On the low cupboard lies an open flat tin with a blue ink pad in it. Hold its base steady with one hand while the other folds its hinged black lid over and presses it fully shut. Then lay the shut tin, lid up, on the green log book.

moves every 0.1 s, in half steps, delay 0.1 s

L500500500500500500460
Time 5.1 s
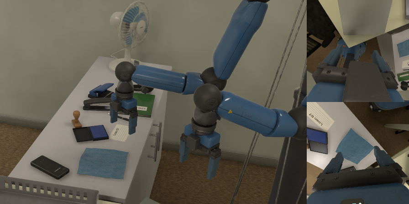C529 R484733608500600500570500429094e564678610 L543702507500600500430500572094e617667523

R489486520500486500500 L479498529506504508460
R470464551500466502500 L447498574513512523460
R459452568500456502500 L428496601517516529500
R457452572500454502500 L426494609519516531460
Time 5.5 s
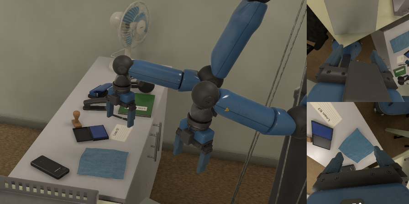C529 R480728615499600500581501441094e561677611 L535702517490599507435488575080e616667525

R457452572502452502500 L424494609519516533460
R459452572502452502500 L426494605519516533460
R459450570502452502500 L426492605519516533460
R459450570502452502500 L426492605521516533471
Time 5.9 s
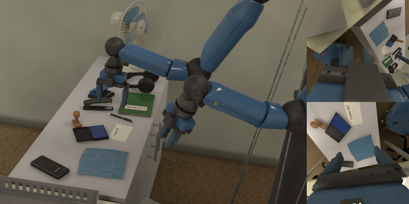C529 R469716633497600500598503479094e548671619 L516700544467591525452461579015e613666532

R459450570500452502500 L426492607521516531500
R459452570500452502500 L426490607519516531500
R461456567502456502500 L432492599517514531500
R466460559502462502500 L443492586515512527500
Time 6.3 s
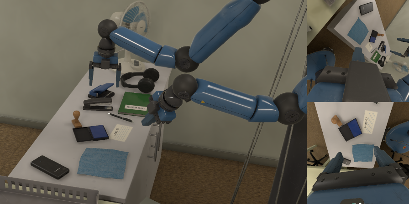C529 R460706649496600499599504515094e537663627 L500699567452577542473442577000e608662537

R474468545502470502500 L455492566513510521500
R481476531500478500500 L468494547509508516500
R489486518500486500500 L481496527506504510500
R496492506 L492498512504502506500
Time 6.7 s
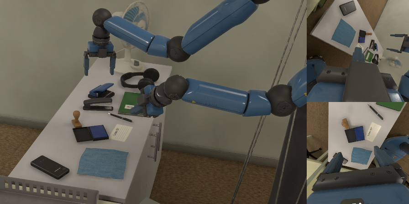C529 R456701656496600498595504532094e532658631 L493698578446568549484434574000e605658540

L498498504
R500498500
hold
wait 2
R502504500 L500504498
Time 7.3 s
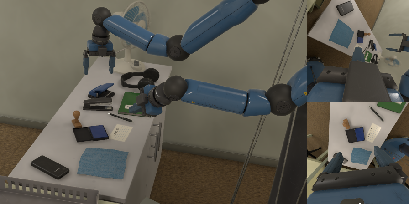C529 R456700657496600499594504533094e532658631 L493698579445567550485433573000e604658540

R502514500e502516500 L500514498e500514500
R500524500e500528500 L500522500e500526500
R500530500e500534500 L500530500e500534500
R500536500e500538500 L500538500e500536500
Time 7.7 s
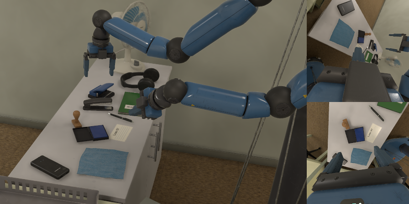C529 R456704657496600499594504533094e532661631 L493701578445567550485433573000e604661540

R500546500e502542500 L500546500e500540500
R500550500e502542500 L500550500e500540500
R500544500e500540500 L500544500e500540500
R500540500e500542500 L502540500e500540500
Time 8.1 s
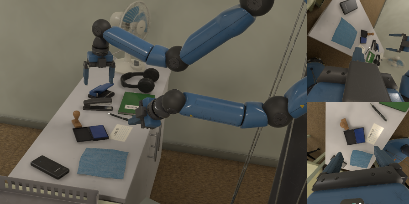C529 R456714657496600499594504533094e532670631 L492711578445567550485433573000e604669540

R500538500e500542500 L502538500e500540500
R502540500e502542500 L500540500e500540500
R502538500e500542500 L500538500e500540500
R500538500e500540500 L500538500e500540500
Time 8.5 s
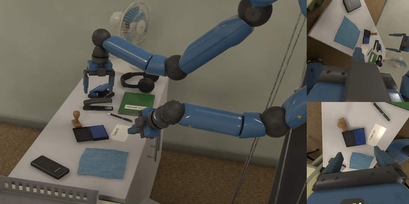C529 R456723657496600499594504533094e532679631 L493720579445567550485433573000e604679540

R500536500e500540500 L500538500e500540500
R500538500e500540500 L500540500e500540500
R500542500e500542500 L502542500e500540500
R500540500e500540500 L502538500e500540500
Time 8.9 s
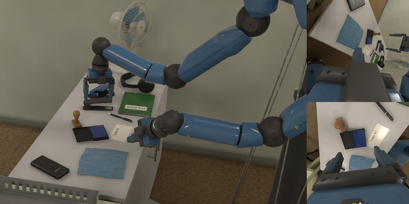C529 R456733657496600499594504533094e532690631 L492730579445567550485433573000e604690540

R500536500e500540500 L500536500e500540500
R500538500e500542500 L500538500e500540500
R500540500e502542500 L500540500e500540500
R502540500e502542500 L500540500e500540500
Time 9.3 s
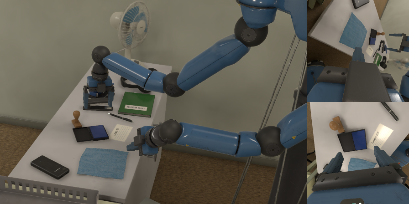C529 R456741657496600499594504533094e532697631 L493738579445567550485433573000e604697540

R502540500e502542500 L500540500e500540500
R500542500e500542500 L502542500e500540500
R500538500e500540500 L502538500e500540500
R500536500e500540500 L500536500e500540500
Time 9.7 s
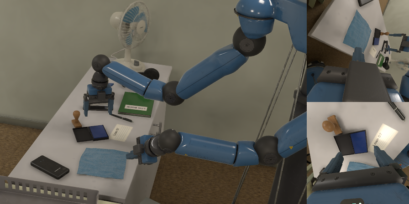C529 R456750657496600499594504533094e532706631 L493747579445567550485433573000e604706540

R500540500e500542500 L500540498e500540500
R500540500e500542500 L500542498e500540500
R500538500e500540500 L500538500e500540500
R500532500e500540500 L500530500e500540500
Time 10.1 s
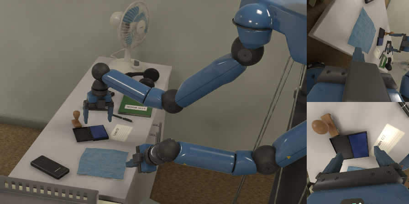C529 R456760657496600499594504533094e532717631 L493757578445567550485433573000e604717540

R500522500e498536500 L502522500e500536500
R500512500e500522500 L502514500e500522500
L500506500
R502502500
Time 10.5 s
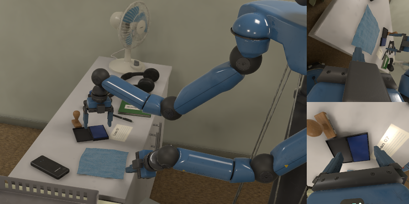C529 R455765657496600499594504533094e532722631 L493762578445567550485433573000e604722540

hold
hold
hold
R502520498
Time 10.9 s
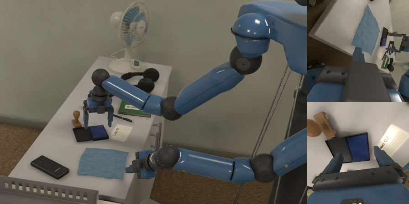C529 R456765657496600499594504533094e532722631 L492762578445567550485433573000e604722540

R506538496
R506536496
R502524498
R500514500
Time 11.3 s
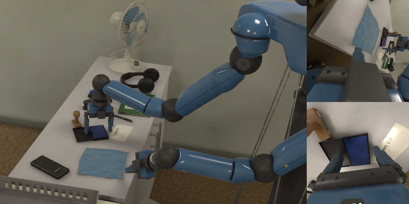C529 R457772656496600498594504533094e534724631 L492762578445567550485433573000e604722540

R500506500
hold
R502500500500500500496
hold
R500500500
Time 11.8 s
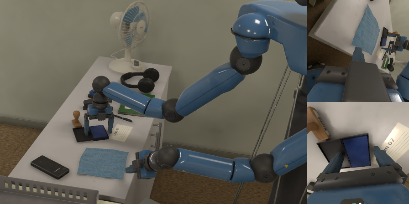C529 R456773656496600499594504533094e534724631 L492762578445567550485433573000e604722540

hold
R500500500500500500496
hold
R500500500500500500496
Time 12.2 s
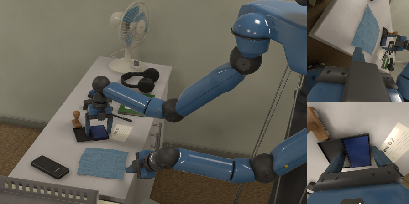C529 R456773656496600499594504533086e534724631 L493762578445567550485433573000e604722540

hold
R502502500500500500496
hold
R502502500500500500496
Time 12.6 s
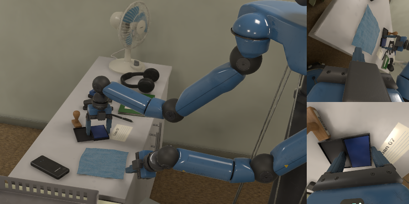C529 R456772656496600499594505533078e534724631 L492762578445567550485433573000e604722540

hold
R500502500500500500496
hold
R500502500500500498496
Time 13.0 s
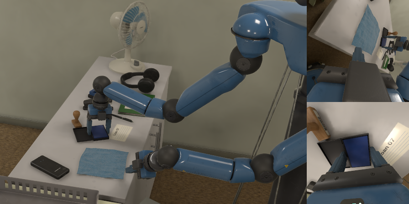C529 R457772656495600498594505533071e534724631 L493762578445567550485433573000e604722540

hold
hold
hold
R504490488
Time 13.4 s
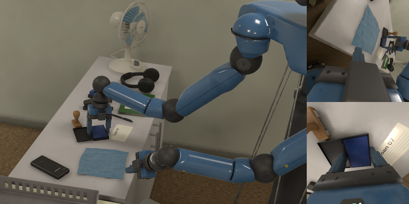C529 R457772656496600499594505533071e534724631 L493762578445567550485433573000e604722540

R507480472
R512478450
R521484431500502500500
R525490417500504500500
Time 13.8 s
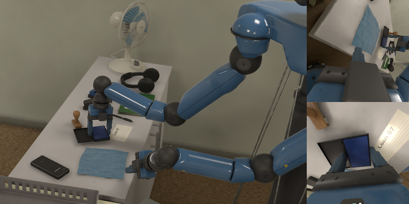C529 R459769648496600499595504532071e535726628 L492762578445567550485433573000e604722540

R526496407500504500500
R526500403500504500500
R528500401500504500500
R528500401498504500500
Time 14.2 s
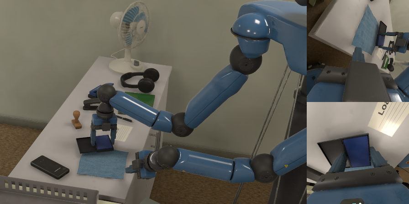C529 R465768624495600500596505529071e544734616 L492762578445567550485433573000e604722540

R528500401498504500500
R526500403498504502500
R526502409
R523504421500502500500
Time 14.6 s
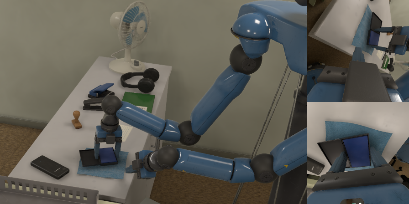C529 R470769605494600499596506526071e548736610 L492762578445567550485433573000e604722540

R519508435
R514510455498502498500
R509512472
R505510486
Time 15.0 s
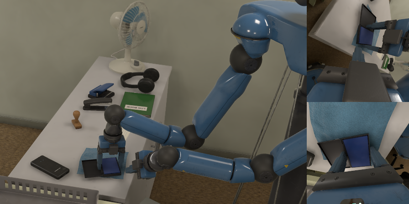C529 R474771593495600499597505525071e552738605 L492762578445567550485433573000e604722540

R500506496
R500502500
hold
R500498500
hold
